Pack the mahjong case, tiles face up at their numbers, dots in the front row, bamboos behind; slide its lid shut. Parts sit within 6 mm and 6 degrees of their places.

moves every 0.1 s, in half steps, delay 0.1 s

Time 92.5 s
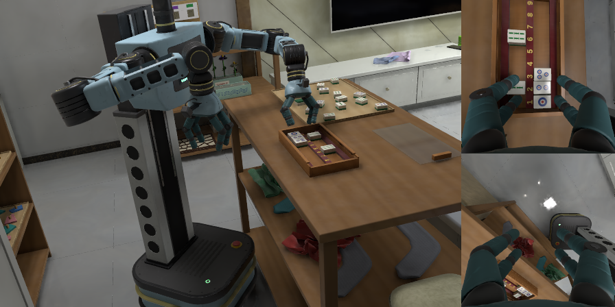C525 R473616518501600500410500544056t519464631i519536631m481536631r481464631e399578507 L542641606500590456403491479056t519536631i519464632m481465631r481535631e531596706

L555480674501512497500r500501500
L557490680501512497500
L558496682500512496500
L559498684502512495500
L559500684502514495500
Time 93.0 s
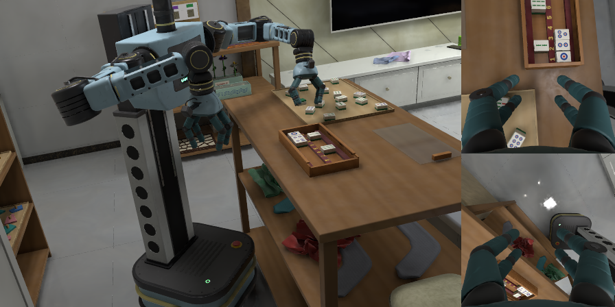C525 R473616518501600500410501544056t519464631i519536631m481536631r481464631e399578507 L553636638499590456401492486057t519536631i519464632m481464631r481536631e517586729

L559500684502514495500
L559500684502514495500
L559500684502514495500
L559500684502514495500
L557500684502512495500
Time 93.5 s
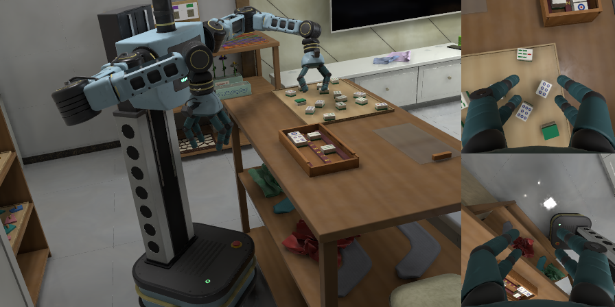C525 R473616518501600500410501544056t519464631i519536631m481536631r481464631e399578507 L565636672498590457400496495057t519536631i519463632m481464631r481536631e503577739

L557504684502512495500
L555514681502510495500
L553534669502510495500
L547556652503508497500
L533572614
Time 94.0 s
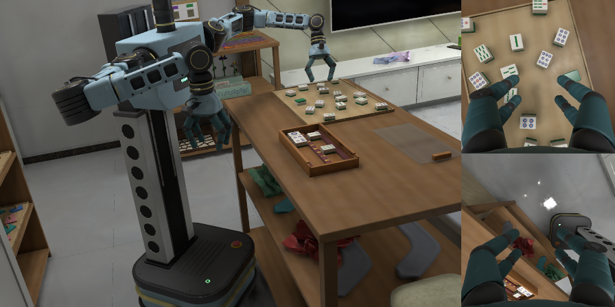C525 R473616518501600500410501544056t519464631i519536631m481536631r481464631e399578507 L576637706498590457400499503057t519536631i519463632m481464631r481536631e503577739

L521578574504504498500
L508560540
hold
hold
hold
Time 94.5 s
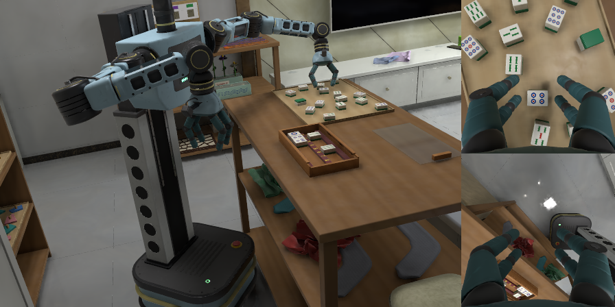C525 R473616519501600500410501544056t519464631i519536631m481536631r481464631e399578507 L581649721497590457400499506057t519536631i519463632m481464631r481536631e509582736

hold
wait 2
L499508498t500498500i500503500m500503500r500497500
L499518498499502498500t500495499i500508498m500508499r500492499
L498522496t500499500i500502500m500502500r500498500
L499520498t500495499i500507499m500507499r500493499
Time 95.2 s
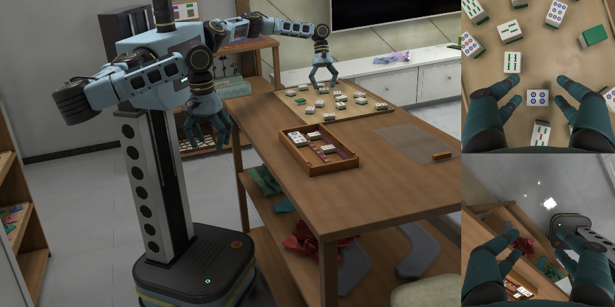C525 R473616519501600500410501544056t519464631i519536631m481536631r481464631e399578507 L581651721497591458400500506053t519535631i519466631m481466631r481534631e509583735

L497514499t500499500i500500501m500499500r500501500
L497506499500500500500
L497502499m500498501r500502501
Li500499500
hold
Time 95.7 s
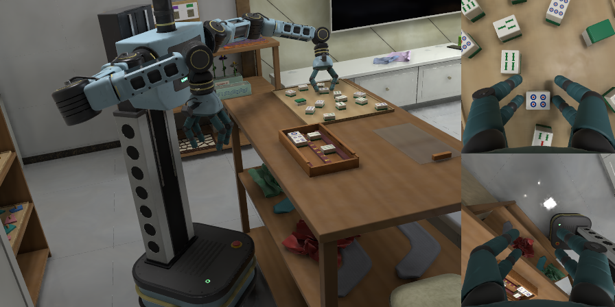C525 R473616519501600500410501544056t519464631i519536631m481536631r481464631e399578507 L581654721497591458400500507048t519532631i519468631m481468631r481532631e510584735

hold
Lt500495501i500505500m500505500r500495500
L496500502
Lt500495500i500505500m500505500r500495500
Lt500499500m500502500r500498500
L498498501t500495498i500508498m500508498r500492498
L497492499t500492498i500513497m500513497r500487497
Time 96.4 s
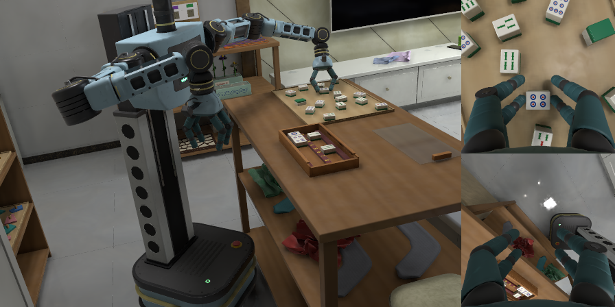C525 R473616519501600500410501544056t519464631i519536631m481536631r481464631e399578507 L581654721497591458400500507038t519527631i519473631m481472631r481528631e510584735

L498468494t500491498i500514496m500514496r500486496
L493438483500498500500
L485412454501498502500t500504502i500493502m500501500r500499500
L475400417500496504500t500506502
L465414378500494504500r500498501
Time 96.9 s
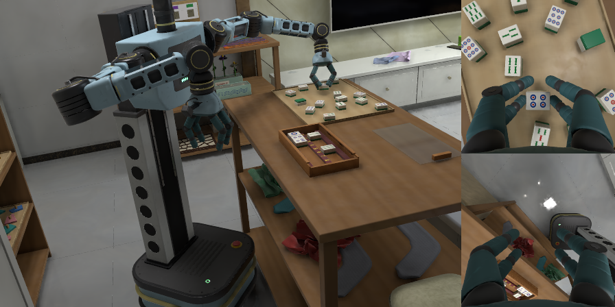C525 R473616519500600500410500544056t519464631i519536631m481536631r481464631e399578507 L581648719497591458400500506017t519519629i519485628m481474631r481526631e507581736

L457436349500492504500m500503500r500497500
L451462330498490505500
L447480320499490507500r500496499
L446490317497488508500m500504500
L446496317497488508500r500496499
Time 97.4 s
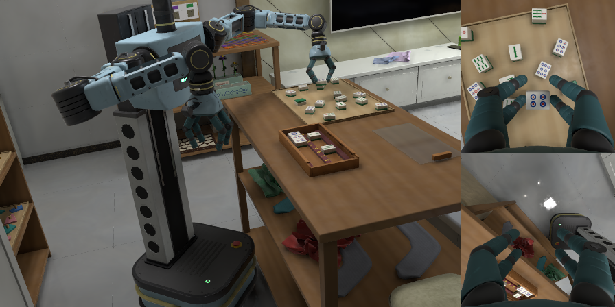C525 R473616518500600500410500544056t519464631i519536631m481536631r481464631e399578507 L574636692497591459400497501032t519525631i519476631m481473631r481527632e503576739

L446498317497488508500r500495499
L446498317497488508500m500505499
L447496314497488508500
L447496314497488508500m500506499r500495499e576556435
L447496314497486508500e580556422
